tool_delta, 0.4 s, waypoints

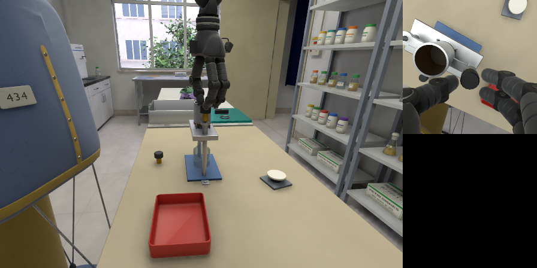R 15 116 600, 0 100 0, 53 0 -85, 31, tips 0 -28 176, 15 26 177, -15 26 177. Base. Camera 368, 1 34 94, 100 -2 0

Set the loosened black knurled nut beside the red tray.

R499500499500500593502t500499500i500501501m500501501 B500500500
